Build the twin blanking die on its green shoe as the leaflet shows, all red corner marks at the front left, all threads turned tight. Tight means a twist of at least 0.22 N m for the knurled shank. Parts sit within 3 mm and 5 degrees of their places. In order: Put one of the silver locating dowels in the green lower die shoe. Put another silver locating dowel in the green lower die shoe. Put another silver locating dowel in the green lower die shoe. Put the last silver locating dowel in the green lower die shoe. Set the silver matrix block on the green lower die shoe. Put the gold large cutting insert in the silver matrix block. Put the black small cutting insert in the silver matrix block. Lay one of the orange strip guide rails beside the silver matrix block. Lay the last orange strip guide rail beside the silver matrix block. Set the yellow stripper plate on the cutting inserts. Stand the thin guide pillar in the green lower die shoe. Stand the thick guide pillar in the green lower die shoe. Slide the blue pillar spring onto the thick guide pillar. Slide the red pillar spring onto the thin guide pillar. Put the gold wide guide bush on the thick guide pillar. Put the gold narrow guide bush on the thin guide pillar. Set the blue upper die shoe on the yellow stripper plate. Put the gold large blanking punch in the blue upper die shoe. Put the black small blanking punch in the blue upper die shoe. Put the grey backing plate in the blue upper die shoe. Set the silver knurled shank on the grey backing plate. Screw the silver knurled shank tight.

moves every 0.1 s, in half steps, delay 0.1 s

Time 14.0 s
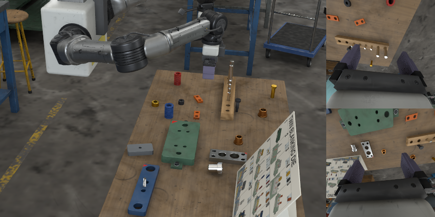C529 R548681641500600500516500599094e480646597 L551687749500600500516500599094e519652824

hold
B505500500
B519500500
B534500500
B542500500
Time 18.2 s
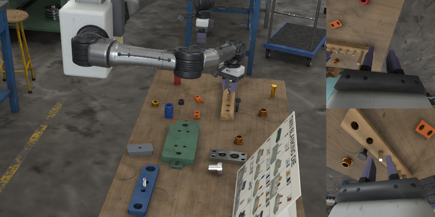C529 R578732705500600500422500563028e529672641 L552702773500600501516499599033e518662847

R500536500e502516507
R499524502e500514503
R500508500
hold
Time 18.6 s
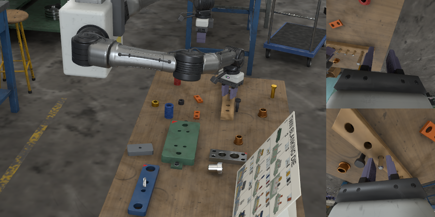C529 R578738705500600500422500563028e529675642 L552702773500600501516500599033e518662847

hold
R500500500500500500472
hold
hold
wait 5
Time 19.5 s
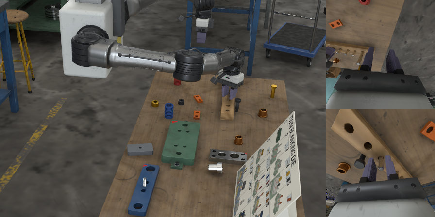C529 R578738705500600500422500563021e529676642 L552702773500600501516499599033e518662847

hold
hold
R500492500
R500480500
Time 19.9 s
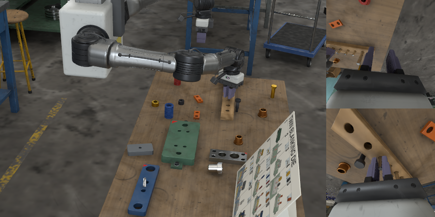C529 R578738705500600500422500563011e529676642 L552702773500600501516499599033e518662847

R500468500
R500460500
R490458484
R471464456
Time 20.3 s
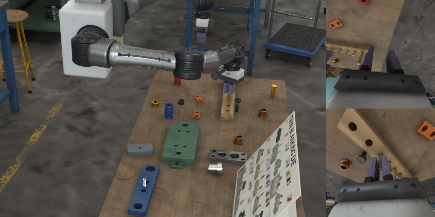C529 R578733705500600500422500563011e529673642 L552702773500600501516500599033e518662847

R454476430
R444484417e465476406
R441490414
R441494414
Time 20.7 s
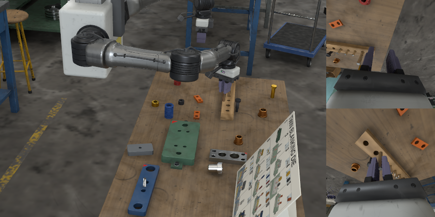C529 R570727693501600500422500563011e524668626 L552702773500600500516500599033e518662847

R442494412
R440496411
R439498413
R441500414e434490422
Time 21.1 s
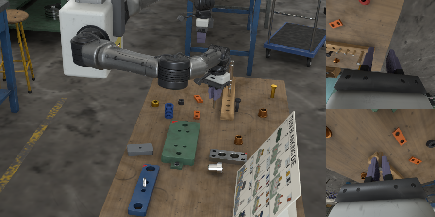C529 R558725675500600500422500563011e514667607 L552702773500600500516500599033e518662847

R441500414
R442500412
R442500412
R441500414
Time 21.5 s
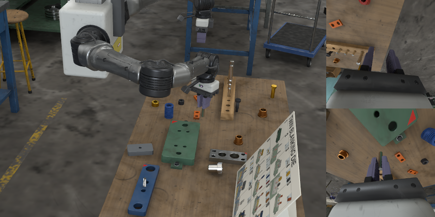C529 R546725657500600500422500563011e499666591 L552702773500600500516500599033e518662847

R441502414
R441504414
R441506414e404502454
R442508415
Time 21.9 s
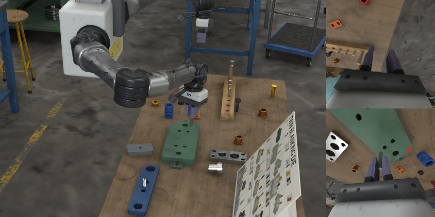C529 R533726638500600500422500563011e480667578 L552702773500600500516500599033e518662847

R449508423
R456510434
R468510454
R481510472
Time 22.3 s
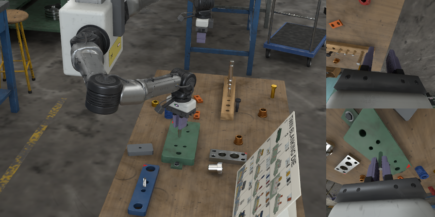C529 R522727622500600500422500563011e460669570 L552702773500600500516500599033e518662847

R492506488
R498502496
hold
hold
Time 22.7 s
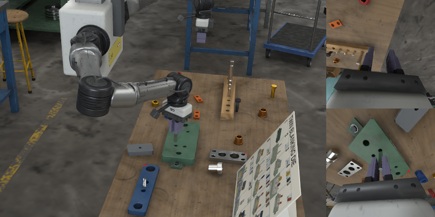C529 R520729618500600500422500563011e456669569 L552702773500600501516500599033e518662847

R503512500
R504524498
R501524498
R500516500
R499514502
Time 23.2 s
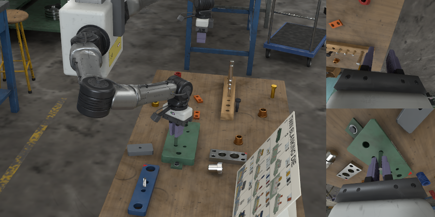C529 R520733618500600500422500563011e456670570 L552702773500600501516499599033e518662847

R496514502
R494518501
R493524502
R493528502499502502500
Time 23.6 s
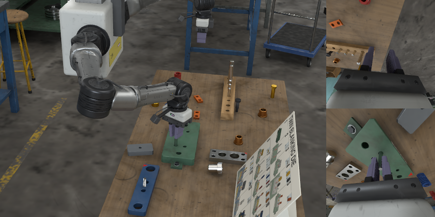C529 R520734618501600500422500563011e456671570 L552702773500600500516500599033e518662847

R493528502
hold
R493524502
hold
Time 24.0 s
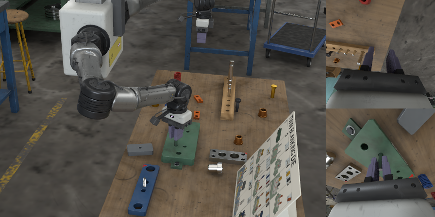C529 R520735618501600500423501563012e456672570 L552702773500600500516500599033e518662847

hold
R497512500
R501502498500500503510
R501500498
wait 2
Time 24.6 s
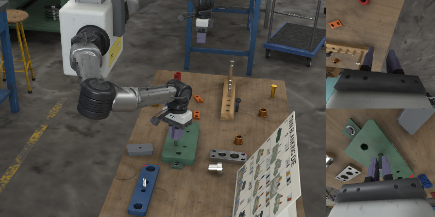C529 R520736618500600500423500563011e457672570 L552702773500600501516499599033e518662847

hold
hold
R500496500
R500472500
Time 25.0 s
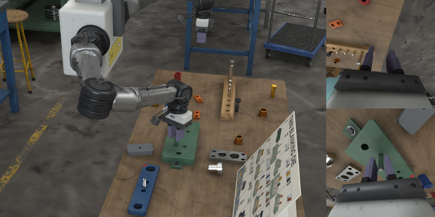C529 R520736618500600500423500563021e457672570 L552702773500600500516500599033e518662847

R500450500
R500460500
hold
R500500500
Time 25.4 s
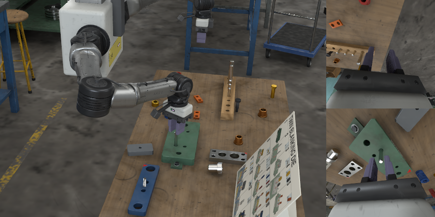C529 R520728618500600500423500563021e456670569 L552702773500600500516500599033e518662847

R500502500500500500479
hold
hold
hold
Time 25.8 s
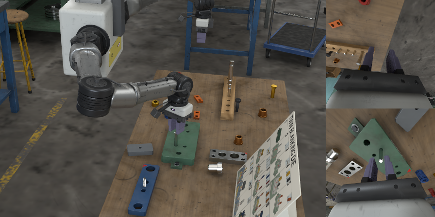C529 R520728618500600500423500563021e456670569 L552702773500600501516500599033e518662847

hold
hold
hold
R500506500
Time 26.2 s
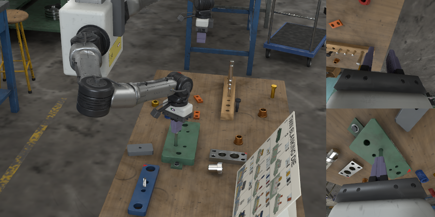C529 R520728618500600500423500563000e456670569 L552702773500600501516499599033e518662847

R500510500e503496500 Le500502500
R496516502
R492518504
R488524506
